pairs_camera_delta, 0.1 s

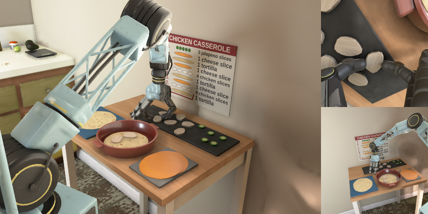R -15 52 1416, -5 92 39, -99 0 -13, 33, tips 0 -30 158, 30 114 166, 0 26 160, -30 110 169. Base. Camera 1496, 2 -92 -40

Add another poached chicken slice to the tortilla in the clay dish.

position x=+0 y=-14 z=-8 rotation rx=+0.0 ry=-0.2 rz=-0.1 grip=-15 thumb thumb_x=+0 thumb_y=+2 thumb_z=-1 index index_x=+0 index_y=+2 index_z=-2 middle middle_x=+0 middle_y=-3 middle_z=-1 ring ring_x=+0 ring_y=+1 ring_z=-1 | base forward=+0 left=+0 turn_left=+0.0
